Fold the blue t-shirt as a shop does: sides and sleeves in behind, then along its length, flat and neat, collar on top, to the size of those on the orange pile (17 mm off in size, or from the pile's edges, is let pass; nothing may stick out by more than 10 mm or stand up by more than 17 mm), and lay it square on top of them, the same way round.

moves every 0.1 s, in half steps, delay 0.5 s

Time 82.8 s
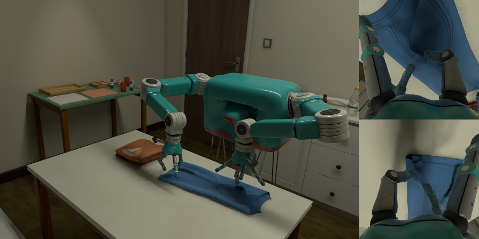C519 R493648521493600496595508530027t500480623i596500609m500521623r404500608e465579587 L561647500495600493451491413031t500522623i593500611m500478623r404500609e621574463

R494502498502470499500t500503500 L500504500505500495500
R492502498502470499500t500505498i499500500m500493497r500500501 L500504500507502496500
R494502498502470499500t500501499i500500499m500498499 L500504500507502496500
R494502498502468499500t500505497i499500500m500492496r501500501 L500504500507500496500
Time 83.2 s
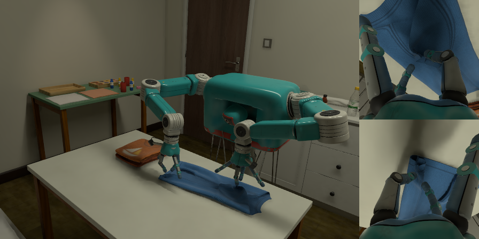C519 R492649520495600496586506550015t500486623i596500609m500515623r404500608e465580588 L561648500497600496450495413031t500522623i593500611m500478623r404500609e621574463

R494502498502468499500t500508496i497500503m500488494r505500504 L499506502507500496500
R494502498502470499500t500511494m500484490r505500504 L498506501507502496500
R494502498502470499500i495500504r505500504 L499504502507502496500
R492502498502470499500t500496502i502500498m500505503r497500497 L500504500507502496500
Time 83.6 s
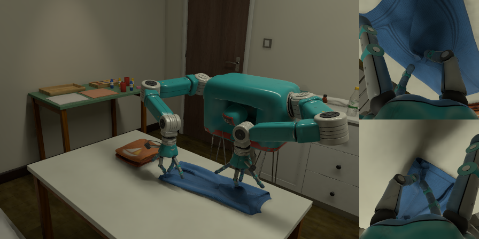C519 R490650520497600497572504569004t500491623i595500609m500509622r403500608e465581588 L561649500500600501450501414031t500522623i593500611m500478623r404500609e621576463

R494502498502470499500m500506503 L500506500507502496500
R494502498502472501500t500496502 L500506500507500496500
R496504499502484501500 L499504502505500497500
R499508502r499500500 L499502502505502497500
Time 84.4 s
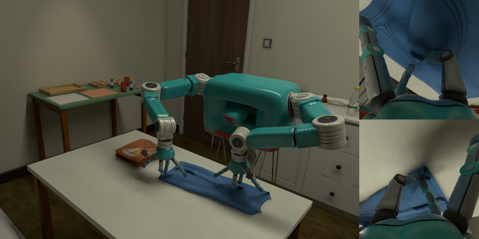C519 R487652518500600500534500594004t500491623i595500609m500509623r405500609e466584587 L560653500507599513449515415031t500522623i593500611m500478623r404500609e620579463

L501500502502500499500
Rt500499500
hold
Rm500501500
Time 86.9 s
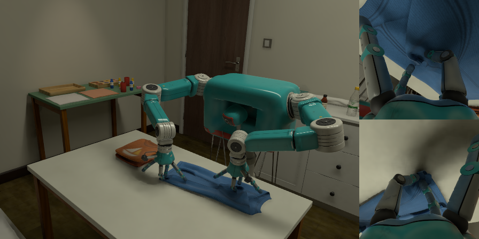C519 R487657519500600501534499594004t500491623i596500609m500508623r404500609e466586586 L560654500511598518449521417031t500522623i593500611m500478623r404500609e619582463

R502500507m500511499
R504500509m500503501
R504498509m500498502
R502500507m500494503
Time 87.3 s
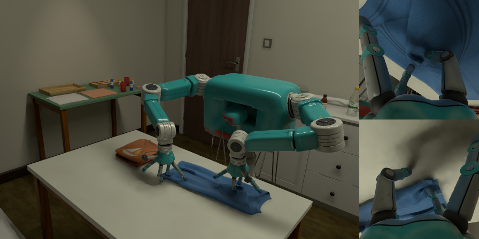C519 R488657519500600501534499594050t500470623i596500609m500534622r404500609e466586587 L560654500511598518449521417031t500522623i593500611m500478623r404500609e619582463

R502500507m500492503
R504500507m500490502
R504502507498500499500m500490502
R502502507m500489501
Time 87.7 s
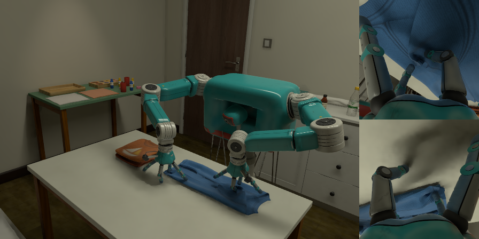C519 R488658521500600501534499594071t500466623i596500609m500550620r404500609e465586588 L560654500511598518449521417031t500522623i593500611m500478623r404500609e619582463

R502502507m500490501
R502502507m500490501
R503500505m500492500
R503500505m500493500
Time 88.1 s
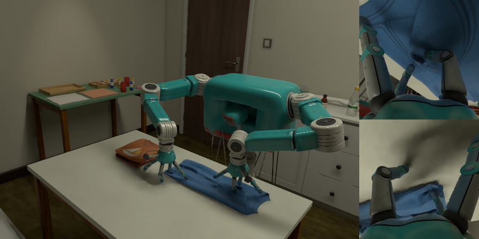C519 R489657522500600501534499594065t500466623i596500609m500544622r404500609e465585588 L560654500511598518449521417031t500522623i593500611m500478623r404500609e619581463

hold
R501500504
Rm500499500
hold
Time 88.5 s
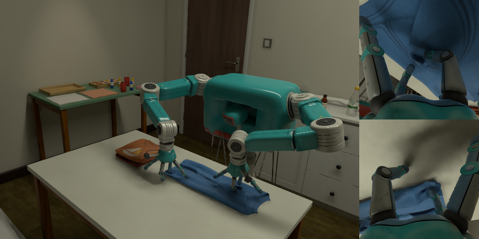C519 R489657524500600501534499594057t500466623i596500609m500536623r404500609e464585590 L560654500511598518449521417031t500522623i593500611m500478623r404500609e619582463

Rm500502501
hold
Rm500503501
Rm500504501
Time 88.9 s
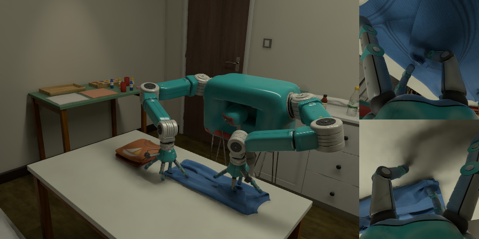C519 R489657524500600501534499594052t500466623i596500609m500531623r404500609e464585590 L560654500511598518449521417031t500522623i593500611m500478623r404500609e619582463

hold
Rm500505501 L503496503
Rm500505501 L505496505
Rm500506501 L506498510
Rm500506501 L507498512
Rm500506501 L508498515
Rm500506501 L508498515
L510498515
L512498518
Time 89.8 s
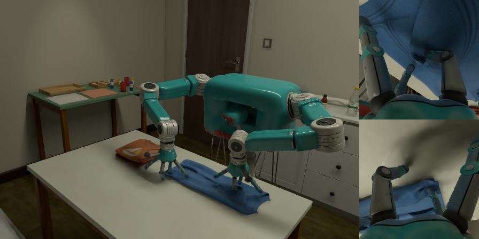C519 R489657524500600500534500594052t500466623i596500609m500531623r404500609e463585590 L561654501511598518449521417031t500522623i593500611m500478623r404500609e619581463

Rm500505501 L512498518
L510498517
L510498515
L510498517
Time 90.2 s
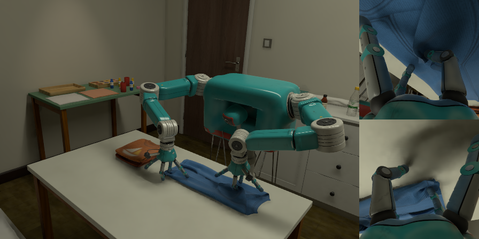C519 R489657524500600500534500594054t500466623i596500609m500533623r404500609e463585590 L562654503511598518449521417031t500522623i593500611m500478623r404500609e619582463

L508496515
L508496515
L509498513
L507498510
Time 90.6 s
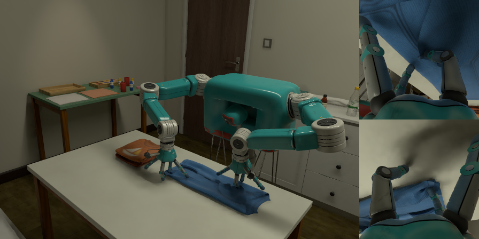C519 R489657524500600500534500594055t500466623i596500609m500534623r404500609e463585590 L564654507511598518449521417031t500522623i593500611m500478623r404500609e620582463

L504498507
hold
hold
hold
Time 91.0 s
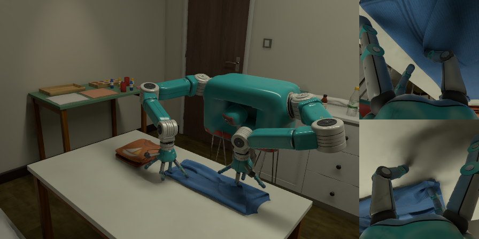C519 R489657524500600500534500594056t500466623i596500609m500535623r404500609e463585590 L566654510511598518449521417031t500522623i593500611m500478623r404500609e620582463

R501498502t500508500m500493500 L503490505498502501500t500509500m500491500
R501494502t500512500m500488500 L506484510495502503500t500517500m500483500
R501490502t500511500m500488500 L505480512493504502500t500524500m500476500
R502488501t500502499m500495499 L503480511493504504500t500522500m500477500e491478502
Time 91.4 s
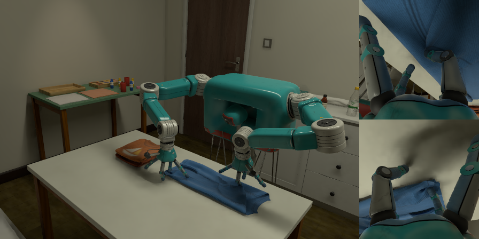C519 R489657524500600500534500594056t500466623i596500609m500535623r404500609e463585590 L567654511511598518449521417031t500522623i593500611m500478623r404500609e620582463

R502486501t500507497i498500502m500489496r501500501 L497482510495504505500t500515500e491482502
R501486502t500501500i501500500m500498500r500500499 L495484505495504505500m500491500
R503486503500502500500t500507499i498500502m500491498r501500501 L487484501495506505500
R503484503498504499500t500509497i495500504m500488495r503500503 L480486497495506503500
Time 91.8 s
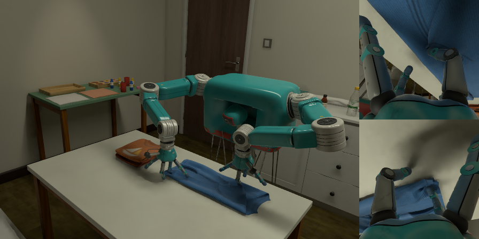C519 R489656525500600501534499594041t500474623i596500609m500529623r404500609e463585591 L568652513510598515447518417051t500533623i593500611m500468623r404500609e620581463

R503486505498506499500t500499501i500500499m500501501r498500498 L475488491495504503500
R503486505499508502500 L472488488495504505500
R504486507500510500500i504500497m500508504 L472490488495506505500
R506488510500510500500 L472494488495506505500
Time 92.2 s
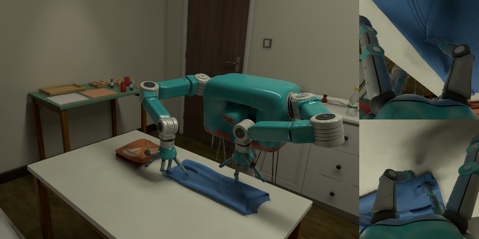C519 R490654525500600500534500594028t500479622i596500609m500521622r405500610e463584591 L567649514507599510444512418088t500551623i593500611m500450623r404500609e618578464

R506488510500510500500i503500497 L474496489495506503500
R507488510500510500500i503500497 L476498489495506503500
R507490510500508500500 L477500492495506503500
R506490510500508500500i502500498 L479500492495504503500
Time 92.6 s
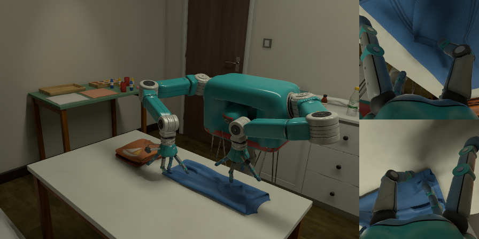C519 R490651526500600500539501592025t500480623i592500612m500519622r405500609e462582592 L561647511504600506440508420090t500552623i593500611m500449623r404500609e615576464

R506490510500508500500 L481500493498504501500
R507492510500506500500 L484502491498504501500
R506494510500506500500 L485502494498504501500
R506494508 L489502495
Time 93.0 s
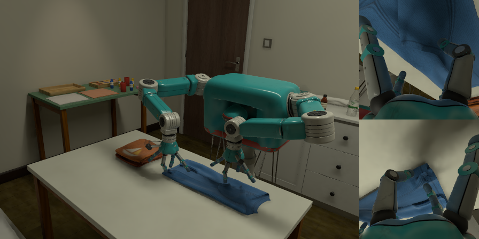C519 R491650528500600500546500589029t500478623i595500610m500521623r404500608e462581593 L555647509502600503437504423090t500552623i593500611m500449623r404500609e611576465

R503496505500502500500 L495500496499502502500
hold
hold
hold
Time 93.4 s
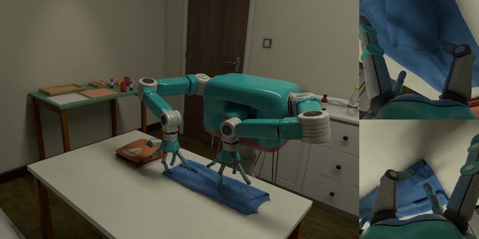C519 R492648530500600500551500586029t500478623i596500608m500521623r404500608e461580594 L551647507501600500434501425090t500552623i593500611m500449623r404500609e608576466

hold
R501498498 L498498499 B499500500
R497498495 L495498496 B497500500
R495496495 L495496495 B495500500
R492496492 L494496492 B494500500
R491496489 L491498489 B492500500
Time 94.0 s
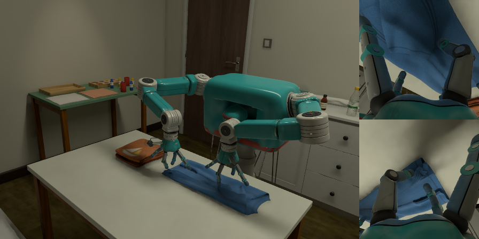C519 R493648530500600500552500585029t500478623i596500608m500521623r404500608e461580595 L549648506501600500433500426090t500552623i593500611m500449623r404500609e608577466

R487498486 L487498486 B491500500
R487496486 L487496486 B490500500
R484498483 L486496484 B488500500
R484496483 L484498483 B487500500
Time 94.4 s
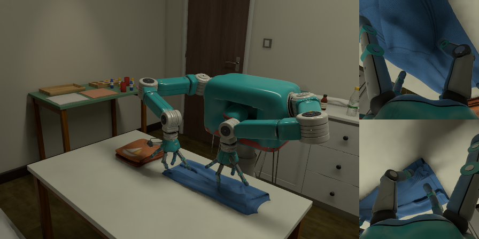C519 R493648530500600500552500585029t500478623i596500608m500521623r404500608e462580595 L549648506501600500433501425090t500552623i593500611m500449623r404500609e608577467

R484496481 L483498481 B486500500
R481498478 L481498478 B485500500
R479498480 L481496478 B485500500
R479496480499500502500e511494484 L481496478 B484500500
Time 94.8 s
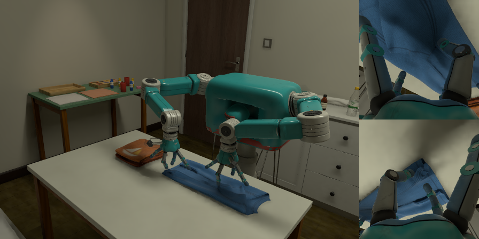C519 R492648530500600500552500586029t500478623i596500608m500521623r404500608e465580597 L549648505501600500433500425090t500552623i593500611m500449623r404500609e610577471

R479496478e511498484 L481496478 B484500500
R480496476e513502483 L481498478 B484500500
R480498476 L479498478 B484500500
R479496478 L479496478 B484500500
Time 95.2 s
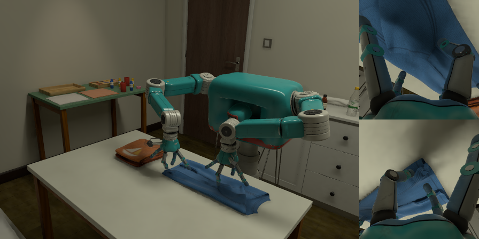C519 R493648530500600500552500585029t500478623i596500608m500521623r404500608e471581599 L549648506501600500433501425090t500552623i593500611m500449623r404500609e613578476

R481498480 L483498479 B484500500
R479496478 L481498478 B485500500
R481494478 L483498479 B486500500
R483496481 L483498481 B486500500
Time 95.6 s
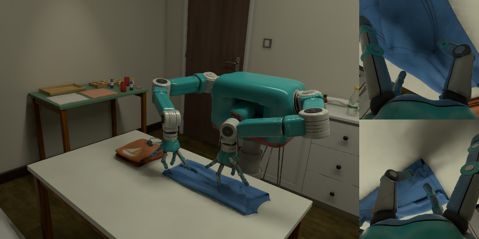C519 R493648530500600500552500585029t500478623i596500608m500521623r404500608e478581601 L549648506501600500433501425090t500552623i593500611m500449623r404500609e615578482

R486496484499500502500 L486496484 B487500500
R485496486 L485496486 B488500500
R487496486 L487496486 B490500500
R489496487 L489498487 B492500500
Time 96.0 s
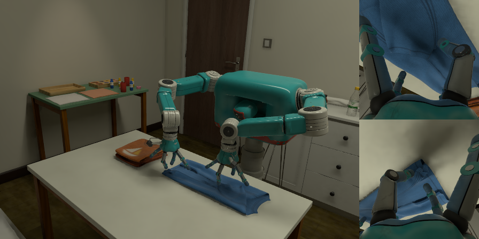C519 R493648530500600500552500585029t500478623i596500608m500521623r404500608e486582602 L549648506501600500433501425090t500552623i593500611m500449623r404500609e617579488

R491496489 L493498490 B493500500
R493496494 L493498494 B494500500
R497496497 L495496496 B496500500
R497498497 L499496498 B497500500
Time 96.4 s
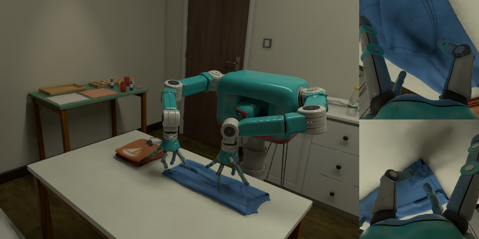C519 R493648530500600500552500585029t500478623i596500608m500521623r404500608e493583603 L549648506501600500433501426090t500552623i593500611m500449623r404500609e619579493

hold
hold
hold
Lm500499500
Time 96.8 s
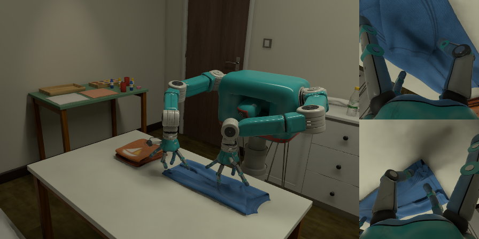C519 R493648530500600500552500585029t500478623i596500608m500521623r404500608e497584603 L549648506501600500433501425090t500552623i593500611m500449623r404500609e620580497

R501498502502500499500 L499500502500498500500t500509500m500491500
R501500502 L497502503500496500500t500517500m500482500
R501504502504498499500 L495506503500494500500t500519500m500480500
R501504502505498497500 L495506503500492500500m500486499
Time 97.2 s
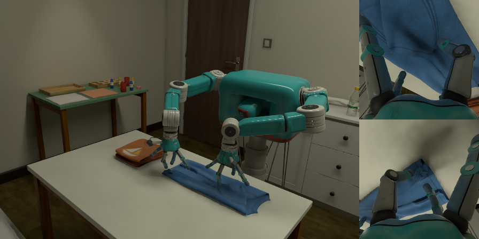C519 R493648530500600500552500585029t500478623i596500608m500521623r404500608e498584603 L549648506500600500433500426090t500552623i593500611m500449623r404500609e620580497

R501504502505498495500 L495506503500490500500t500507499
R499506504507498496500 L495508503500490500500
R499506502507498498500 L493510502500490500500t500501500
R499506502507498498500 L493510502499490502500
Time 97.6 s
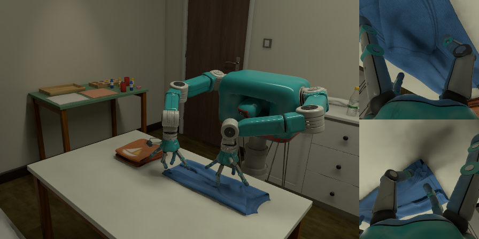C519 R493649531501600501552498585029t500478623i596500608m500521623r404500608e499584602 L549649506501600500435501424113t500563624i594500611m500437624r404500609e619580497

R499506502507498496500 L493510504499490502500t500499500
R499506502507500496500 L493510502500488500500t500499500
R498504499507498498500 L493508502500488500500
R499504502507498498500 L493508502500490500500
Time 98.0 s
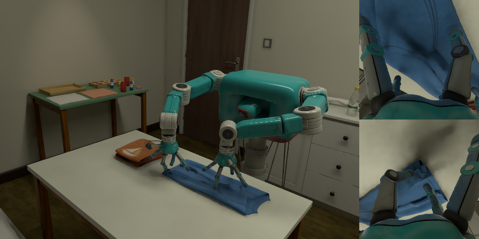C519 R493651531504600507550492586029t500478623i596500608m500521623r404500608e502586599 L547651506501600500441501420126t500573623i594500611m500427623r404500609e618582498

R503502505 L495506503498492499500
R502498507e496502499 L495506503498492499500
Re484498506
R501498502
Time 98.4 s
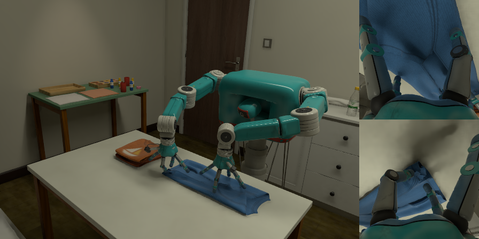C519 R493653531507599512549487586029t500478623i596500608m500521623r404500608e509588595 L545654507500600500447500415126t500573623i594500611m500427623r404500609e616583499

hold
hold
hold
hold
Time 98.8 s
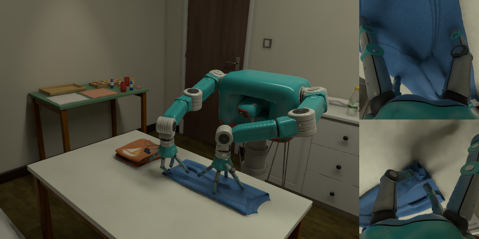C519 R493654532508599515548483586029t500478623i596500608m500521623r404500608e517590590 L544656507501600500453500412126t500573623i594500611m500427623r404500609e614585501

L501500502
L499502502
L499504502
L502504501
L502504501
L502504501
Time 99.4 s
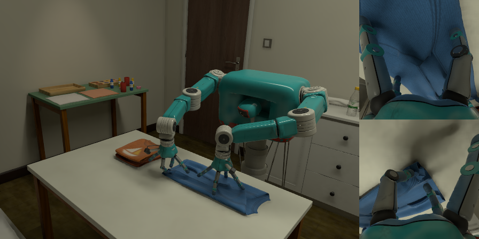C519 R493654532508599515548483586029t500478623i596500608m500521623r404500608e515590591 L544656507500600500453500412126t500573623i594500611m500427623r404500609e614585501

L501506502
hold
L502504501
Lt500499501m500501501
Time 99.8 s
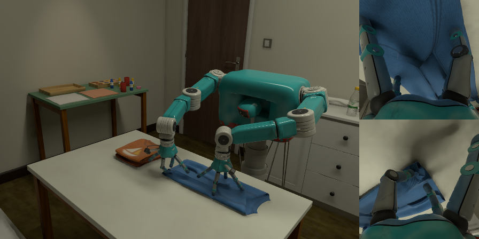C519 R493654532508599515548483586029t500478623i596500608m500521623r404500608e515590591 L544657507500600500453500412126t500573623i594500611m500427623r404500609e614585501

hold
Lm500502501
hold
R503498503e487500503
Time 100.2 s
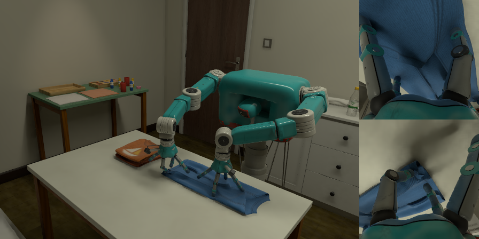C519 R493654532508599515548483586029t500478623i596500608m500521623r404500608e515590591 L544658507500600500453500412126t500573623i594500611m500426623r404500609e614586501

R504500507e469498514 Lm500502501
R505500512502500499500e467498520 Lt500499500m500503501
R506500514
R509500513 L504504501502500501500t500498500
R506498514501500498500
R508500515
